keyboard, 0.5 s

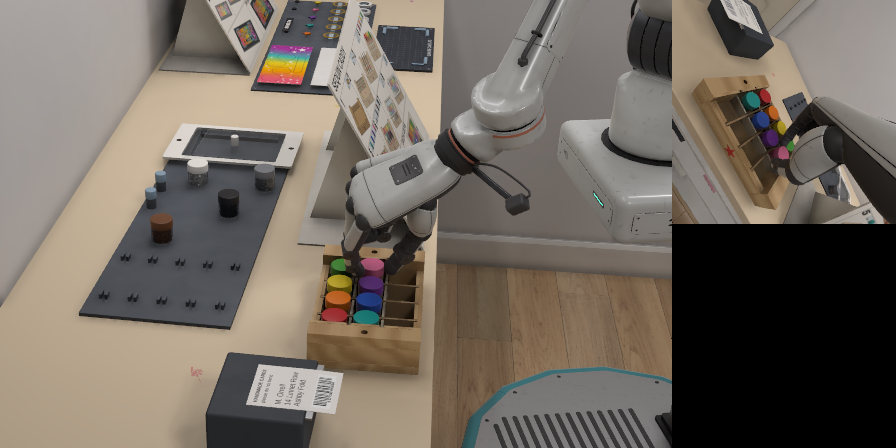R 74 798 1322, -14 94 30, -96 -4 -29, 12, tips 22 43 177, 22 92 178, 9 62 92, -14 59 83, -31 58 75. Base. Camera 859, 1 49 87, 100 -2 0

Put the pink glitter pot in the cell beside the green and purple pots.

> a1 f3 x12 thumb -1 -1 0 index -1 1 0 middle 0 0 2 ring 0 -1 2 little 0 -1 2
